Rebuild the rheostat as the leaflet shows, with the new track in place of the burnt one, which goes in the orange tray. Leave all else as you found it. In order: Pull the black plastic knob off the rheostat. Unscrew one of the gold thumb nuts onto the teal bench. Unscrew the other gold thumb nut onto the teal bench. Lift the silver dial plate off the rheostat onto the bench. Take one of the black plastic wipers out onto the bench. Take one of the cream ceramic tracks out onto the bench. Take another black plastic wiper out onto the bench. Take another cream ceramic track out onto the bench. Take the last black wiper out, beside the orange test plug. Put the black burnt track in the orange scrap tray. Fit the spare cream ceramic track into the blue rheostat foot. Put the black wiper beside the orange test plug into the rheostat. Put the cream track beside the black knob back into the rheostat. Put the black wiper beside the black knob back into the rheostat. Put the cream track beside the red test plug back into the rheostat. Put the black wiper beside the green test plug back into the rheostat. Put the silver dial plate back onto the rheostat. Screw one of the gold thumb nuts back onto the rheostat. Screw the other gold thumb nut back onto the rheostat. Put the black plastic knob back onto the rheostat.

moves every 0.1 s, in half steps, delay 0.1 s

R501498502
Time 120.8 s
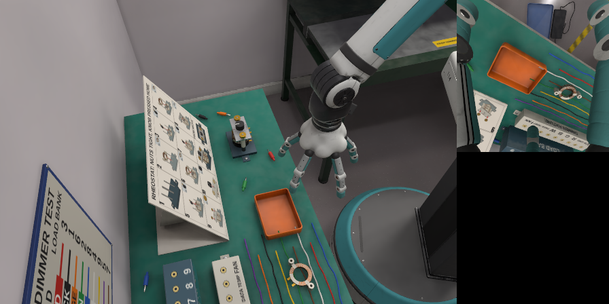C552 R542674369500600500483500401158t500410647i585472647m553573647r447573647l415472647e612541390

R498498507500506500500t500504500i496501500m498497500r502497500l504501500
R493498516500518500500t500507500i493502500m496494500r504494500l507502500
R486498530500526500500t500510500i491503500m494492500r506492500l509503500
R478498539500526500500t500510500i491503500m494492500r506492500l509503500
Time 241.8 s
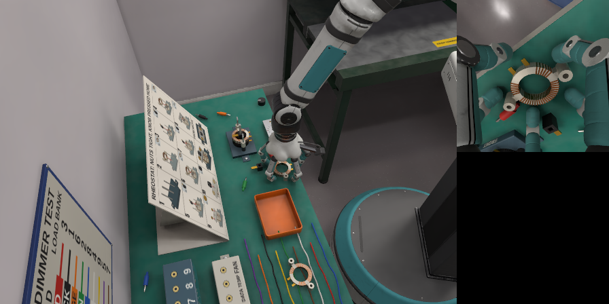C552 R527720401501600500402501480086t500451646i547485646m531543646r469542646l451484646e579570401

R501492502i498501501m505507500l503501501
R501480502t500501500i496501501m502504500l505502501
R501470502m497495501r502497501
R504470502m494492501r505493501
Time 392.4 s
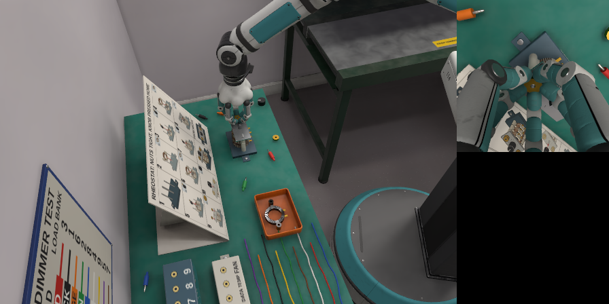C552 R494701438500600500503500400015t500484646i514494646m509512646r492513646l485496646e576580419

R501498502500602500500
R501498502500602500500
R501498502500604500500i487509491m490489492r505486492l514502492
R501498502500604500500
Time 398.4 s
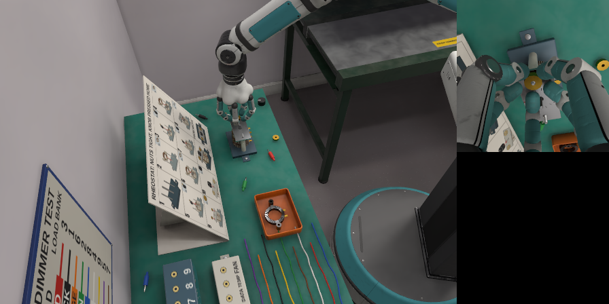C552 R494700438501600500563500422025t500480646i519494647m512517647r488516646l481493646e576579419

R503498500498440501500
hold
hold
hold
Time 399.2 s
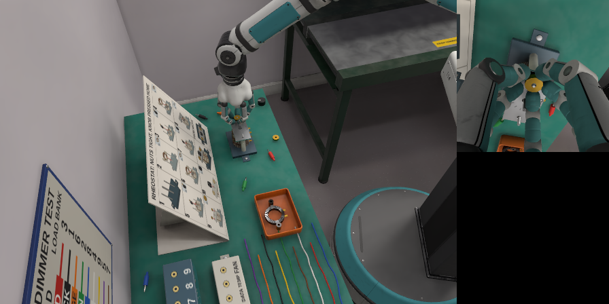C552 R494700438500600500591500458020t500482647i517494647m510514647r490514647l483494647e576580419

R503500500501546502500t500506499i500500499m500499499r501499499l506502499
R503500500500584500500t500502499i495502498m497496498r503496498l503501499
R501500502500602500500t500506496i487505494m492491493r506490494l510503494
R503500500500604500500t500511493i481507490m487485489r509485490l516504490
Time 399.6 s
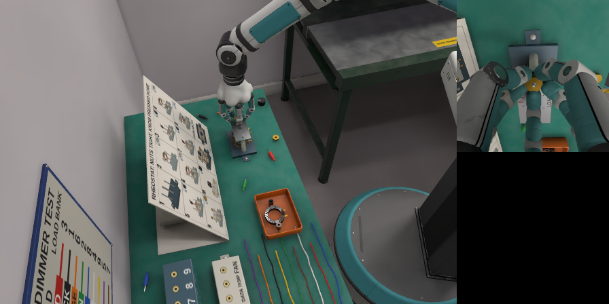C552 R494700438500600500564500424016t500484647i516494647m511513648r491514647l485496647e576579419

R503500500500604500500t500513492i480508488m486484487r511483488l518504488
R503498500500604500500t500512493m487485489
R503498500500604500500i482508489r512485489
R503498500500606500500
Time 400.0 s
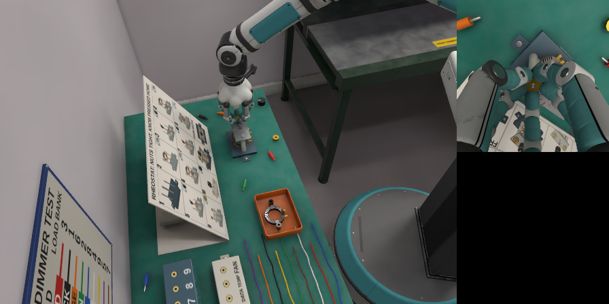C552 R494701438500600500491500400014t500485646i514494647m509512647r490512647l486496646e576579419

R501498502500606500500i483509489
R500498500500604500500
R502498499500604500500t500508496i488507493m490490493r509490493l513501493
R502498499500604500500t500509495i486508492m489488492r510488492l515502492
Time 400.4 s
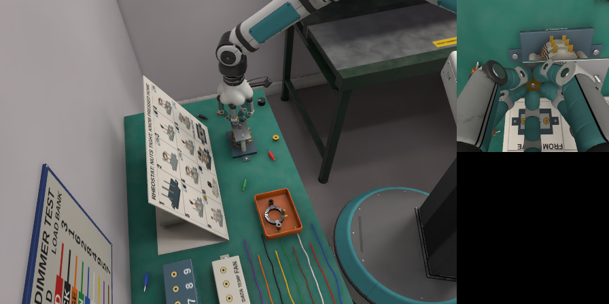C552 R494701438500600500423500437014t500485646i515494647m509512647r491512647l486496646e576580419

R501498502500604500500t500511494i484508490m488487490r511487490l517502490
R501498502501604502500t500512493i482509489m487486489r512486489l519504489
R503498500501606502500
R502498499500606500500
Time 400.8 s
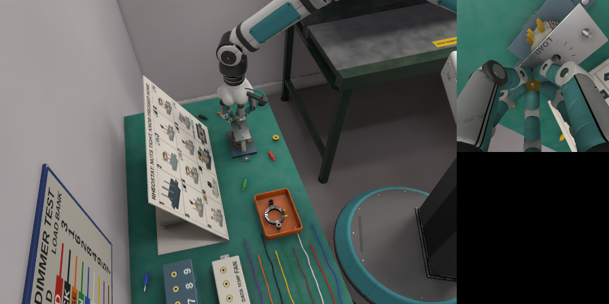C552 R494700438500600500401500511014t500485646i513493647m509512647r490512647l485495646e576579419

R500498500500604500500t500510495i487510491m489487491r511488491l516502491
R501498502500604500500t500509495i488509492m491489492r510489492l515502492
R501498502500606500500t500510495i487510491m490488491r512488491l517502491
R501498502500606500500t500512493i485511489m488486489r512487489l518503489
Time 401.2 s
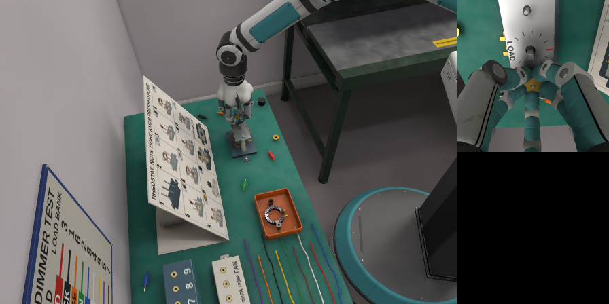C552 R494701438500600500438500579014t500485646i514493647m509512647r490512647l485495647e576580419

R501498502500604500500t500510494i486510490m489488490r511488490l517502490
R501498502500604500500t500512493i485511489m488486489r512486489l518503489
R501498502500604500500t500508496i489509493m491490493r510490493l514501493
R503498500500606500500t500509495i487510492m490489492r511489492l516501491
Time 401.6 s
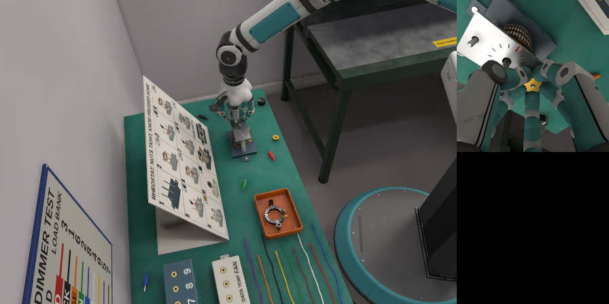C552 R494701438500600500522500598014t500485646i514494647m510511647r491513647l485496647e576580419

R501498502500606500500t500511494i485511490m487488490r510486490l518500489
R501498502500604500500t500512493m484489489r508484490l519501489
R501498502500604500500i484508490r508483489l516506490
R503498500500598500500i483508489m483488488r508482489l516507490
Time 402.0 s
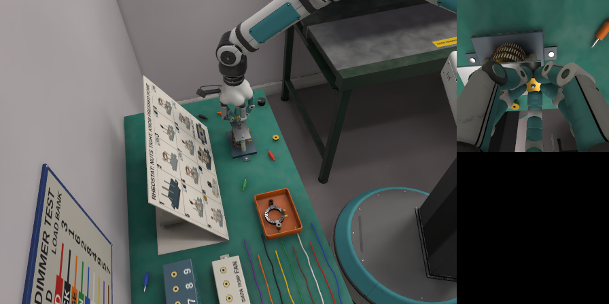C552 R494701438500600500579500561015t500485646i514496647m511511647r493514647l487493646e576580419

R503498500500562500500m482489488r507481489
R503498500501522502500
hold
R503498500500502500500i485508490m481490488r506480488l517505489
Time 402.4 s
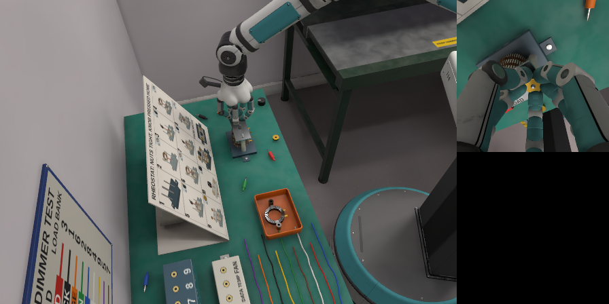C552 R494701438500600500596500528015t500485646i514496646m512510647r494514647l486494646e576579419

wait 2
Rt500509495i489506493m489490492r504484492l513505492
Rt500503499i496502498m495497498r502495498l505502498
Rt500499500i501500500m500501500r500501500l499500500
Rm500501500
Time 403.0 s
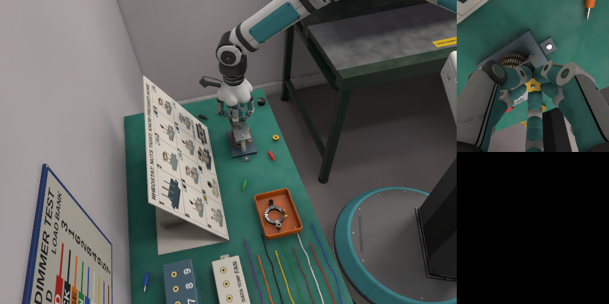C552 R494700438500600500596500528016t500484646i515495647m512510647r493515647l486494646e576580419

R503500500500500500500t500499499r499500499
Ri500500499m500501499r499500499l499500499
Rt500497500i502500500m501503500r497502500l497499500
Rt500495500i506498499m502507499r495504500l494499500
Ri506498500m501508500r494504500
Ri504499500m500507500r494503500l497500500
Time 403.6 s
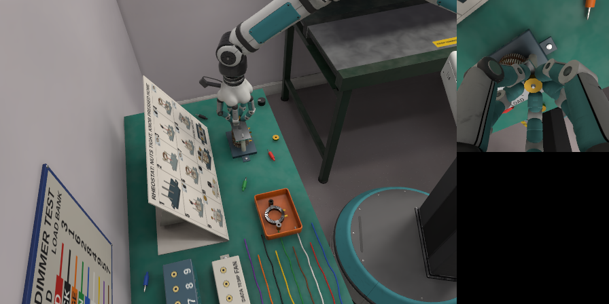C552 R494701438500600500596500528023t500480646i517494646m514513646r491517646l482493646e576580419

R501494502m499502500r497501500
R503478500r500499500l498501501
R507462499500498500500m499499500
R535458495500486500500
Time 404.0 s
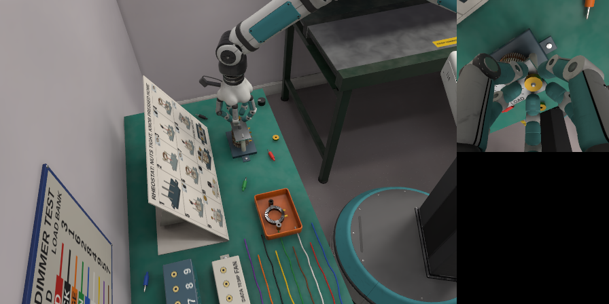C552 R494699438500600500596500527030t500478646i521493646m514519646r486519646l480493646e576579419

R564466489500474500500
R584478486500468500500
R591494482500466500500t500500501
R590516484500468500500
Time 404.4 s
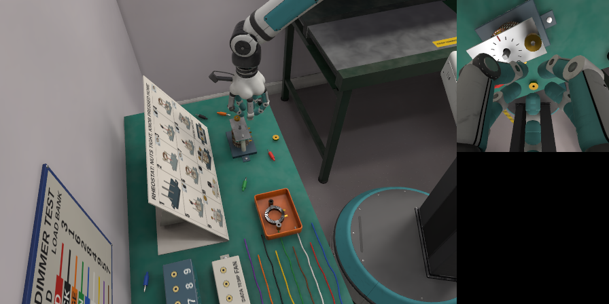C552 R506692435500600500590500543029t500478646i521493646m513518646r487518646l479493647e584566418

R581536486500468500500
R559552490499468498500
R536558494499468498500
R519552498500466500500
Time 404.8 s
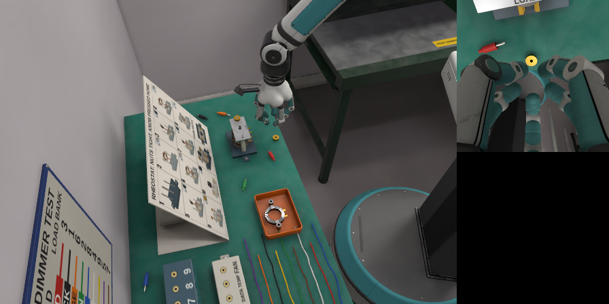C552 R522699432499600500577500564029t500478647i521493646m513518646r487518646l479493647e588560417

R507538499500468500500
R504520499500482500500
hold
hold
